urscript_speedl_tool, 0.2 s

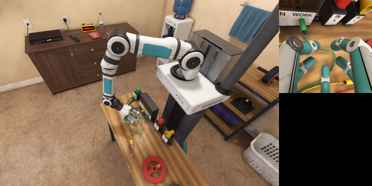R 35 839 519, 77 61 -18, -40 25 -88, 42, tips 0 -29 147, 28 -9 147, 17 23 147, -17 23 147, -28 -9 147. Base. Camera 931, 5 73 68, 100 -6 0

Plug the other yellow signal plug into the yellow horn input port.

speedl(in_tool([0.035, 0.107, 0.005, -0.55, 0.15, 0.43]), a=5)
rq_move(187)
set_thumb([0.000, 0.000, 0.000])
set_index([0.000, 0.000, 0.000])
set_middle([0.000, 0.000, 0.000])
set_ring([0.000, 0.000, 0.000])
set_little([0.000, 0.000, 0.000])
set_base([0.000, 0.000, 0.00])
